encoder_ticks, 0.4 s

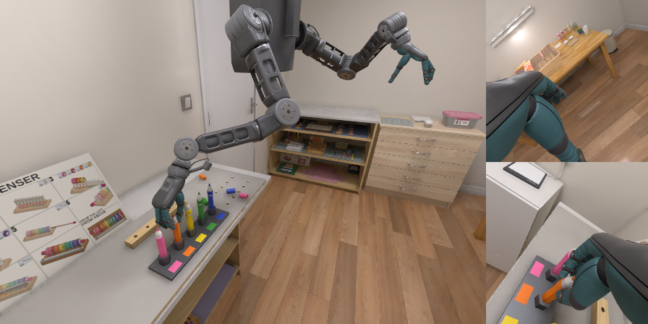R joints 34 -3 119 104 -2 -56 -44, 74 -666 125, 3 1 -100, 9 -100 0, 13, tips 15 32 124, 24 60 125, 6 60 125, -10 41 57. L joints 50 39 -42 118 38 -97 49, 542 168 477, 0 0 -100, -100 0 0, 96, tips 15 12 123, 21 -106 124, 4 -106 125, -13 -107 122. Torso joints 728. Base. Camera 548 -961 570, -53 73 -43, 81 58 -1
2432,2013,3405,3231,2028,1408,1546,13,15,32,124,24,60,125,6,60,125,-10,41,57,2614,2494,1570,3386,2476,939,2610,96,15,12,123,21,-106,124,4,-106,125,-13,-107,122,728,0,0,2048

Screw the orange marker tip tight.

2764,2179,3574,3192,1525,1753,1946,0,17,46,120,22,54,123,5,52,122,-10,41,57,2614,2494,1571,3386,2477,938,2609,96,15,12,123,21,-106,124,4,-106,125,-13,-107,122,728,0,0,2048
